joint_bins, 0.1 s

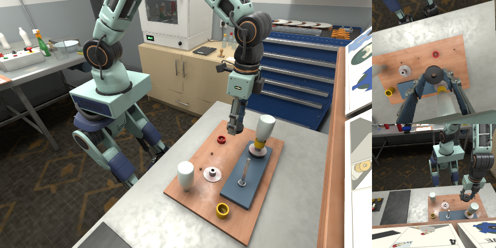R joints -19 33 -28 96 19 55 -8, 547 -14 136, 1 1 -100, 13 99 1, 53. Torso joints 330. Camera 602 -504 517, -34 70 -63, 91 42 -2

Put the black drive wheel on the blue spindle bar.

137 131 128 118 127 135 120 88 128
